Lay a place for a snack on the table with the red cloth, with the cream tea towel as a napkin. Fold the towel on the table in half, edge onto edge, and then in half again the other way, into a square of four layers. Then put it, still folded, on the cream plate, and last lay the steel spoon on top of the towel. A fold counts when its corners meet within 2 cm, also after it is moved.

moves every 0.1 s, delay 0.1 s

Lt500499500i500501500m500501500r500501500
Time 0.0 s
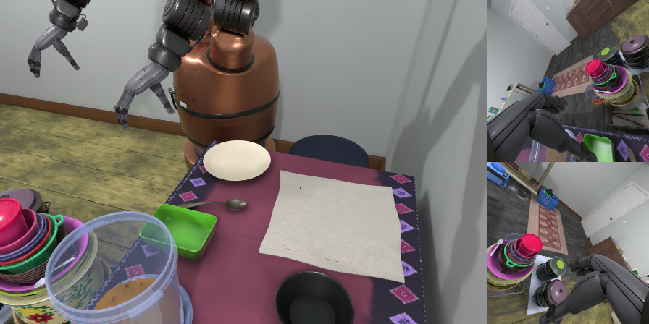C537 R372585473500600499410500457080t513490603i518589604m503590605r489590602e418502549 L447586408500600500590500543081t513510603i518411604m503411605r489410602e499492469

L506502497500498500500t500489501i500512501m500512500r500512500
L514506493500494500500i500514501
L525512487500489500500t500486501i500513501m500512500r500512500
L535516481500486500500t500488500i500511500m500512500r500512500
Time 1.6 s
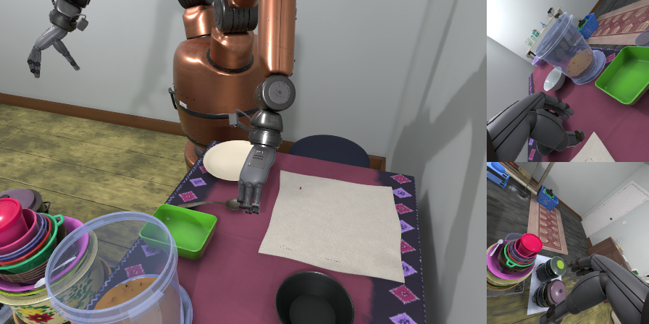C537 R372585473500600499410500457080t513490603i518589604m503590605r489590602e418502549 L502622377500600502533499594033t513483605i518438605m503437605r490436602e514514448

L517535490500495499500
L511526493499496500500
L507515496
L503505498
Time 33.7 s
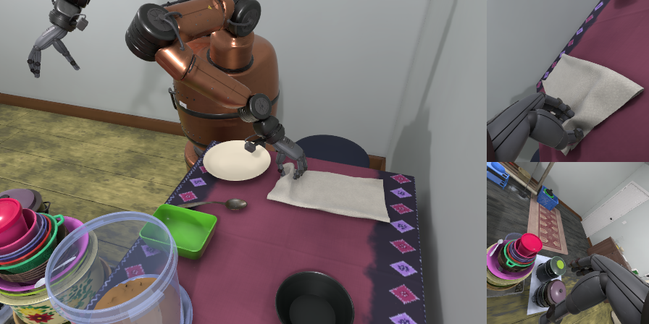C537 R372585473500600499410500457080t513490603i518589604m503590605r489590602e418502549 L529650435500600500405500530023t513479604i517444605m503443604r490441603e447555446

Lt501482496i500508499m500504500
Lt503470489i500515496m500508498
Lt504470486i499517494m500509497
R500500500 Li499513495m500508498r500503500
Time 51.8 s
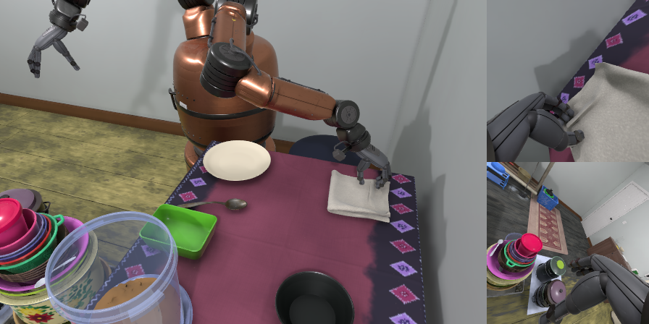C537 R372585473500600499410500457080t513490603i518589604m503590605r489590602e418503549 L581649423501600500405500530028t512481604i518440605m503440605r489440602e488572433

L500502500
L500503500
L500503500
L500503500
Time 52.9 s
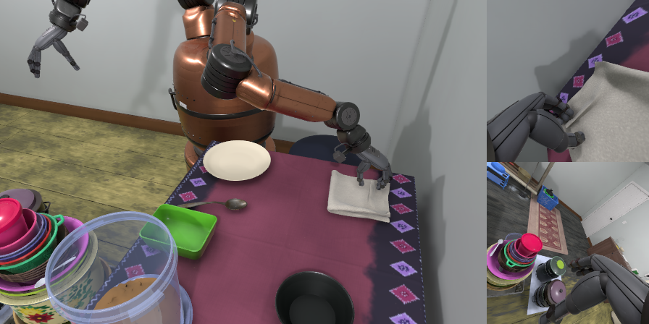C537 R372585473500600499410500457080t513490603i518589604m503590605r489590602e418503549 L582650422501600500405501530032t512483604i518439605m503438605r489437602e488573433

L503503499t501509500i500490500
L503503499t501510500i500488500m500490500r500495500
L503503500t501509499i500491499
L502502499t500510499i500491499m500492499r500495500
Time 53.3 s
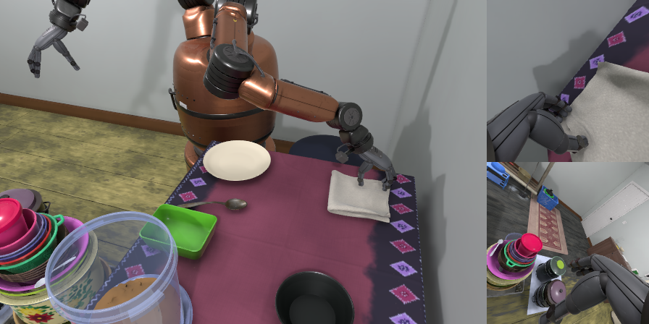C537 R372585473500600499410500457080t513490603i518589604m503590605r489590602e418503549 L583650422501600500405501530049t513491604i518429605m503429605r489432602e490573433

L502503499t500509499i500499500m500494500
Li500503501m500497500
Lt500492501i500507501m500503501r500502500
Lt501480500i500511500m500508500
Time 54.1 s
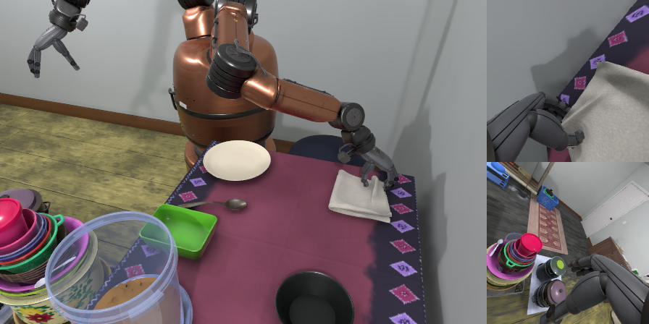C537 R372585473500600499410500457080t513490603i518589604m503590605r489590602e418503549 L584650422500600500405500530029t513476603i518438605m503431604r489430602e491573432

L500501500t499502501r500511500
Lt499505502i500502500r500509500
Lm500502501r500506500
Lt500505502i500499501r500504500
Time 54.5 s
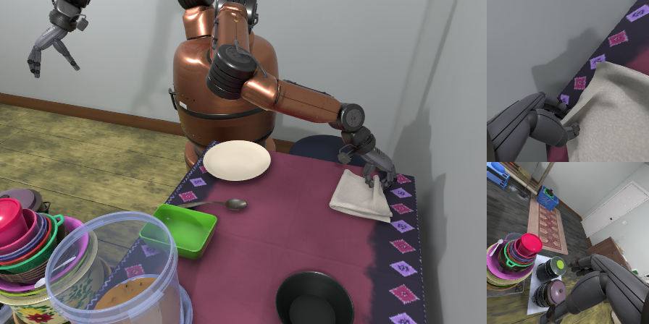C537 R372585473500600499410500457080t513490603i518589604m503590605r489590602e418503549 L584650421501600500405501530016t513470602i517443604m503439604r489441602e491573433

L500499500t500505502
L500491501t499509502i500495501m500497500r500497501
L500480503t499519503i500486502m500488501r500486501
L505475512t500526501i500479500m500481500r500478500
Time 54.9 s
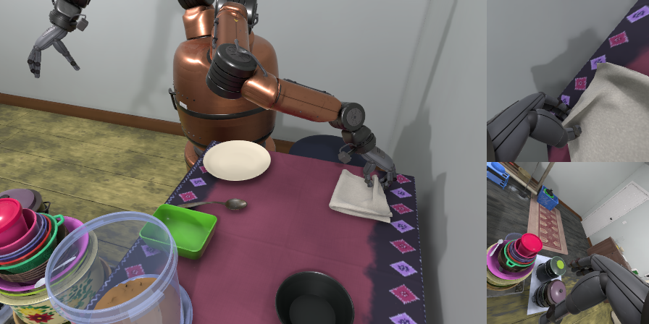C537 R372585473500600499410500457080t513490603i518589604m503590605r489590602e418503549 L584649422500600500405500530021t513474604i518442605m503439605r489444603e491572432

L512477522t500523500i500482500m500483500
L514485525i500489499r500486499
L513493522
L508498514
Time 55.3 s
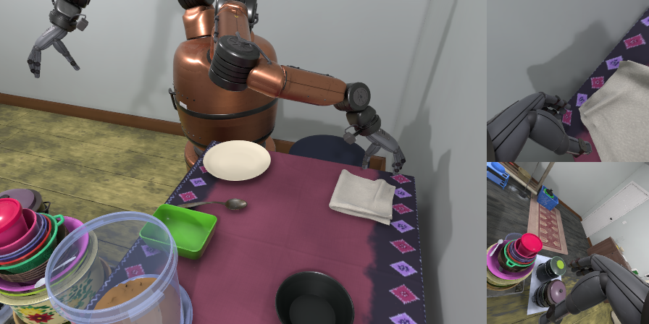C537 R372585473500600499410500457080t513490603i518589604m503590605r489590602e418503549 L588640429501600500405501530066t513499605i518421606m503421606r489423603e493568432

L503499506
hold
hold
L491501498499500497500t500496500i500502500m500503500r500502500
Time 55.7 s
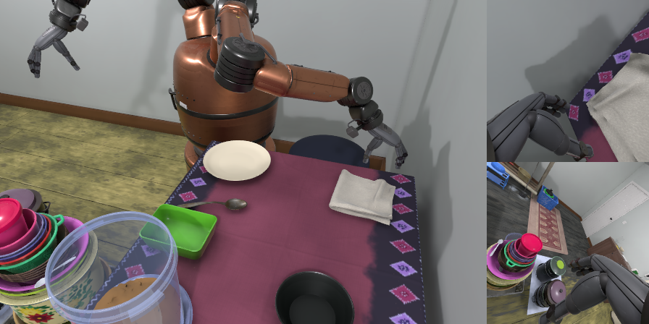C537 R372585473500600499410500457080t513490603i518589604m503590605r489590602e418503549 L591639433501600500405501530070t512502604i518420606m503419606r489419603e496569432

L483501497498500493500t500488500i500511500m500512500r500511500
L479501496497500492500t500488500
L480502496497500492500t500495500i500510500m500506500r500510500
L487506499t500494500i500502500
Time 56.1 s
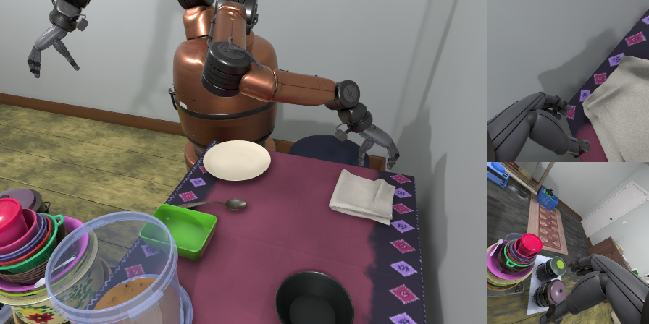C537 R372585473500600499410500457080t513490603i518589604m503590605r489590602e418503549 L585640431508600497405509530052t512493605i518428606m503428606r489427603e486572433

L494510501t500498500i500502500m500502500
L498512501t500492499i500504499m500504499
L498512501t500501500i500501500m500501500
L498511502t501490499i500506499m500503499
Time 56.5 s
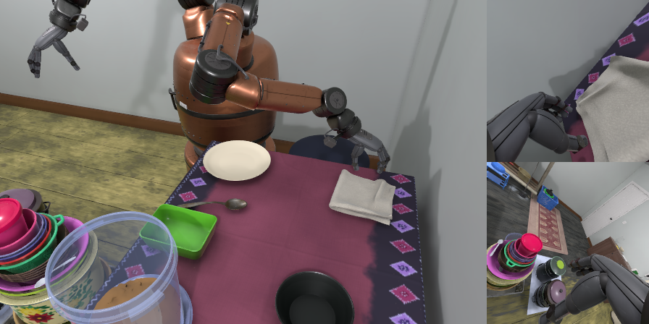C537 R373585473500600499410500457080t513490603i518589604m503590605r489590602e418503549 L581643431512599496406513530044t513488604i518432606m503431605r489432603e480577434

L497511502t500502500i500499500m500500501
L496508502t500502500m500501500
L494504502500500499500m500499500
L493501503
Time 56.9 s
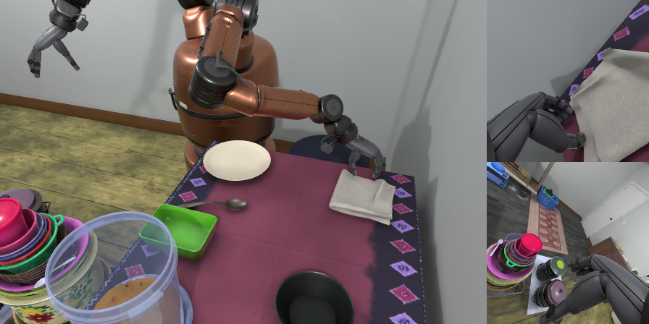C537 R372585473500600499410500457080t513490603i518589604m503590605r489590602e418503549 L580648432512599496405513530040t513486604i518434605m503433606r489432603e479581435

L493498504
L496491503
L498484501
L499480501
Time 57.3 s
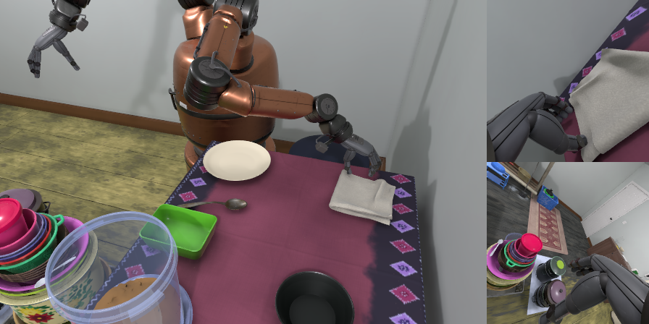C537 R372585473500600499410500457080t513490603i518589604m503590605r489590602e418503549 L577647433513599496406514530043t512488604i518433605m503432605r489432603e476581436

L500481500
L500489500
L500496500
hold
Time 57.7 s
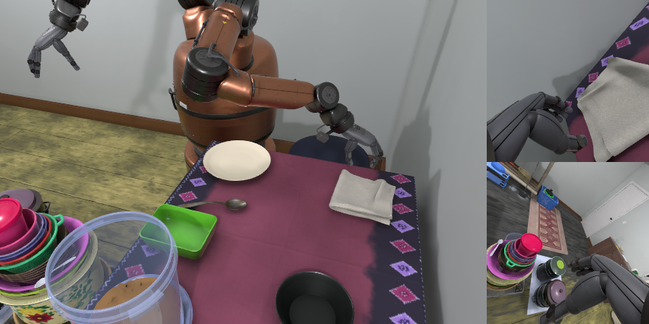C537 R372585473500600499410500457080t513490603i518589604m503590605r489590602e418503549 L577640433513599496406514530044t512488604i518433605m503432605r489432603e476575435

hold
L502507498
L505515496
L505518496
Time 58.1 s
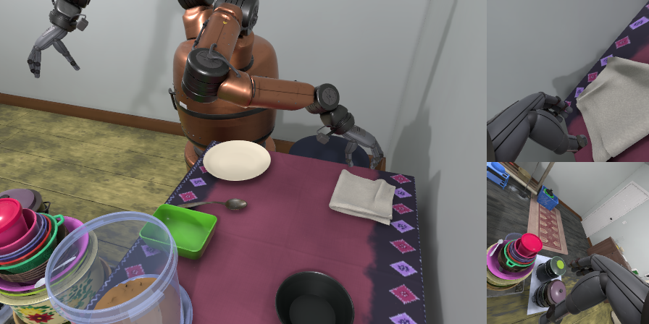C537 R372585473500600499410500457080t513490603i518589604m503590605r489590602e418503549 L577642433513599496406514530044t512488604i518433605m503432605r489432603e476576435

L504515497
L502508498
L501502499
hold
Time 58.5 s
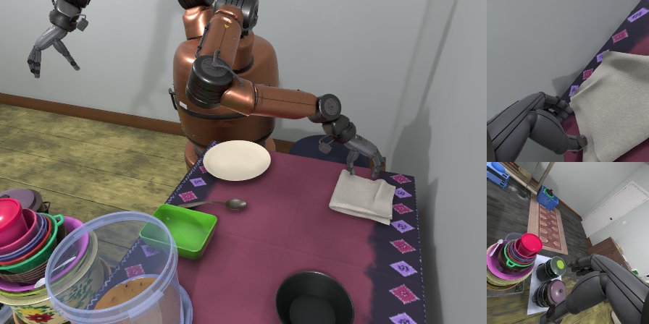C537 R372585473500600499410500457080t513490603i518589604m503590605r489590602e418503549 L579647431513599496406514530044t512488604i518433605m503432605r489432603e478580435

hold
L500501500
L500502500
L500503500
L501503500
L501503500
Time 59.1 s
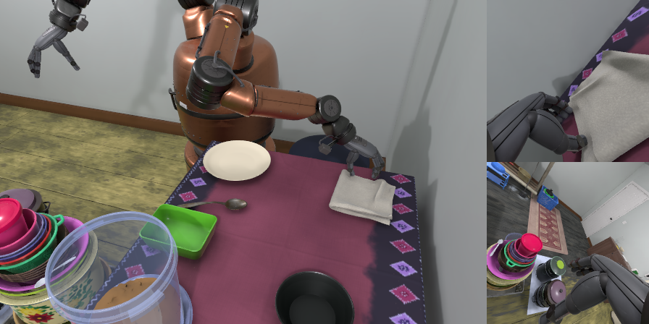C537 R372585473500600499410500457080t513490603i518589604m503590605r489590602e418503549 L579648431513599496406514530044t512488604i518433605m503432605r489432603e478581436

L500503501
L499503500
L500503500
L500500501
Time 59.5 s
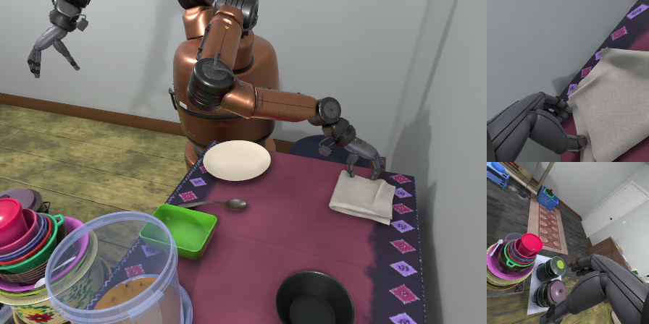C537 R372585473500600499410500457080t513490603i518589604m503590605r489590602e418503549 L579649431513599496406514530043t513488604i518433605m503432605r489432603e478582436

L500499501
Lt500501500
hold
L500500500
hold
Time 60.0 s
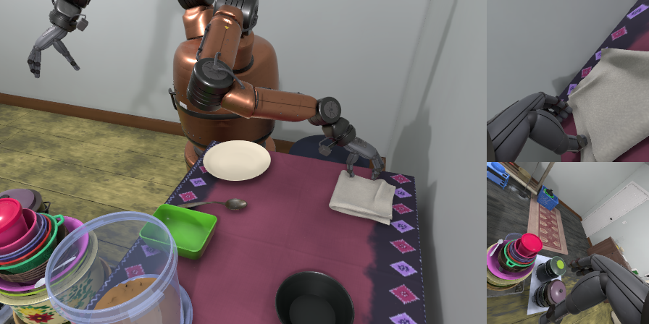C537 R372585473500600499410500457080t513490603i518589604m503590605r489590602e418503549 L579649432513599496406514530044t513489604i518433605m503432605r489432603e478582436

hold
L499500501t500501500
L497500501
L497500501t500502501
L497500502
L497500502
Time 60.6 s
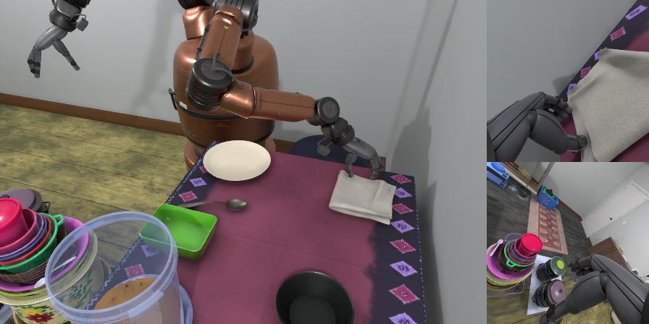C537 R372585473500600499410500457080t513490603i518589604m503590605r489590602e418503549 L578649432513599496406514530044t513489604i518433605m503432605r489432603e477582436

L497500502
L498499501
L499497501
L499492500t500501499
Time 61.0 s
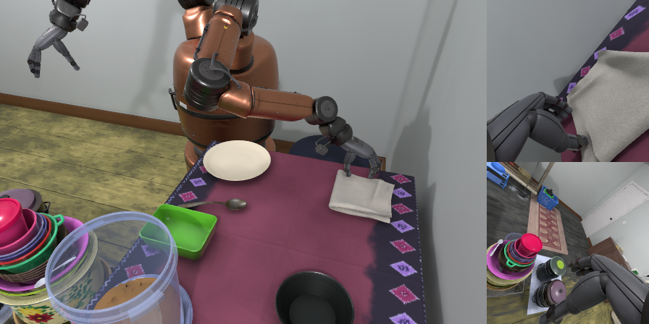C537 R372585473500600499410500457080t513490603i518589604m503590605r489590602e418503549 L577649433513599496406514530044t513489605i518433605m503432605r489432603e476582436

L500485500t500500499
L504480499t500499499
L508479498t500499500
L511484497
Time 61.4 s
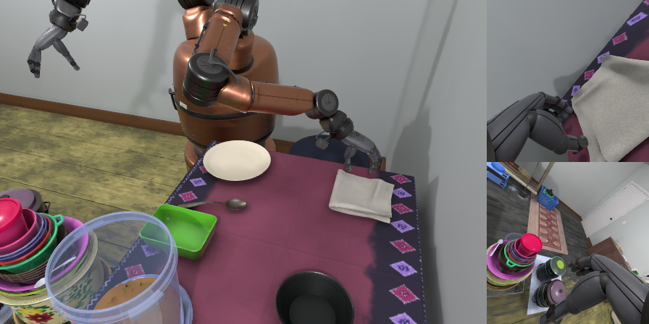C537 R372585473500600499410500457080t513490603i518589604m503590605r489590602e418503549 L577643432513599496406514530045t513490604i518433605m503432605r489432603e476578435

L512490497
L508496498
L503499499
hold
